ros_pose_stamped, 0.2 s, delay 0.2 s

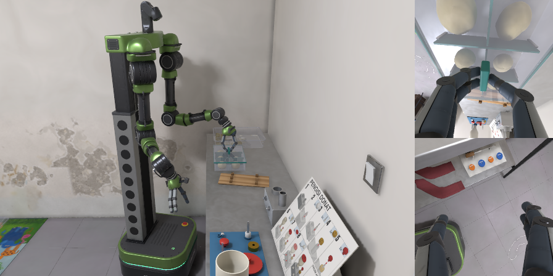R 321 -439 802, 32 -28 -91, -16 -96 24, 126, tips 0 -75 146, 12 74 147, -12 74 147. L 471 109 887, 5 -35 -93, 98 20 -2, 8, tips 0 14 145, 12 -12 146, -12 -11 147. Base. Camera 764 -1733 1672, -21 91 -36, 97 22 -1
right_pose: {position: {x: 0.3211, y: -0.4389, z: 0.8025}, orientation: {x: 0.974, y: -0.061, z: 0.171, w: 0.133}}
right_gripper: {position: 0.1261}
right_thumb: {thumb_x: 0.0000, thumb_y: -0.0749, thumb_z: 0.1456}
right_index: {index_x: 0.0115, index_y: 0.0737, index_z: 0.1467}
right_middle: {middle_x: -0.0115, middle_y: 0.0737, middle_z: 0.1467}
left_pose: {position: {x: 0.4712, y: 0.1089, z: 0.8872}, orientation: {x: 0.622, y: 0.762, z: -0.121, w: 0.134}}
left_gripper: {position: 0.0079}
left_thumb: {thumb_x: 0.0000, thumb_y: 0.0135, thumb_z: 0.1447}
left_index: {index_x: 0.0115, index_y: -0.0117, index_z: 0.1463}
left_middle: {middle_x: -0.0115, middle_y: -0.0113, middle_z: 0.1467}
base: {forward: 0.0000, left: 0.0000, turn_left: 0.000}

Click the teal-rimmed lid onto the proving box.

right_pose: {position: {x: 0.3201, y: -0.4392, z: 0.8027}, orientation: {x: 0.974, y: -0.061, z: 0.171, w: 0.132}}
right_index: {index_x: 0.0115, index_y: 0.0736, index_z: 0.1468}
right_middle: {middle_x: -0.0115, middle_y: 0.0736, middle_z: 0.1468}
left_pose: {position: {x: 0.4685, y: 0.1097, z: 0.8681}, orientation: {x: 0.622, y: 0.762, z: -0.121, w: 0.134}}
left_gripper: {position: 0.0000}
left_thumb: {thumb_x: 0.0000, thumb_y: -0.0065, thumb_z: 0.1347}
left_index: {index_x: 0.0115, index_y: 0.0058, index_z: 0.1388}
left_middle: {middle_x: -0.0115, middle_y: 0.0081, middle_z: 0.1372}
base: {forward: 0.0000, left: -0.0001, turn_left: 0.000}
